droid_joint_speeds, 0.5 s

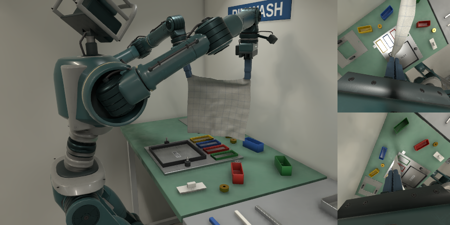R joints 121 17 -109 55 -60 98 85, 565 -141 323, 1 2 -100, -76 -65 -2, 2. L joints 109 28 -75 103 105 -95 30, 411 36 322, 17 -20 -96, -76 -65 0, 2. Torso joints 401. Base. Camera -118 -983 484, 38 89 -27, 92 -40 -4

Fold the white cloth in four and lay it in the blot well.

[0.00, 0.00, 0.00, 0.00, 0.00, 0.00, 0.00, 1.00, 0.00, 0.00, 0.00, 0.00, 0.00, 0.00, 0.00, 1.00, 0.000, -0.011, -0.021, 0.459]
